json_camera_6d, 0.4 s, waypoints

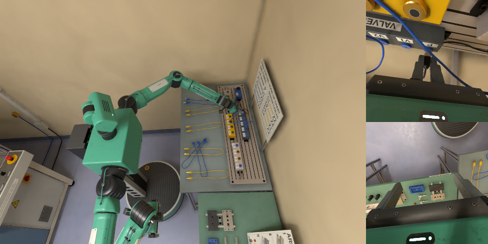R -116 440 843, 12 54 83, 0 -84 55, 110. L 457 -86 1452, 83 33 45, 2 -83 56, 14. Base. Camera 1298, -12 -55 -83
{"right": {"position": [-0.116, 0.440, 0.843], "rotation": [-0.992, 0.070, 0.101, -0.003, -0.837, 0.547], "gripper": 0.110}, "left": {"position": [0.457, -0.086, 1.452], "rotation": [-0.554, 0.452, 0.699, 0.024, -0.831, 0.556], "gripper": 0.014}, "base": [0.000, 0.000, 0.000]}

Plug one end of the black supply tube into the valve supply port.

{"right": {"position": [-0.116, 0.440, 0.843], "rotation": [-0.993, 0.070, 0.100, -0.004, -0.837, 0.548], "gripper": 0.110}, "left": {"position": [0.458, -0.077, 1.466], "rotation": [-0.565, 0.447, 0.694, 0.023, -0.832, 0.555], "gripper": 0.000}, "base": [0.000, 0.000, 0.000]}
